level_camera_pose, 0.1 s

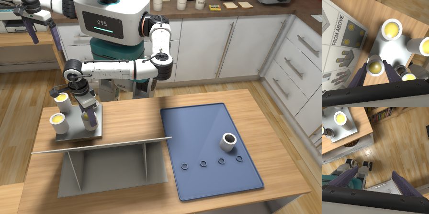R -528 604 918, 0 100 0, -94 0 35, 128. L -272 728 561, 0 100 -1, -65 0 76, 58. Base. Camera 837, 3 75 66, 100 -5 0
R368651479500600500406500535128 L432682390500600499435500576058 B500500500

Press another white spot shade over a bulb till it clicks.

L432686390500600500435500576048
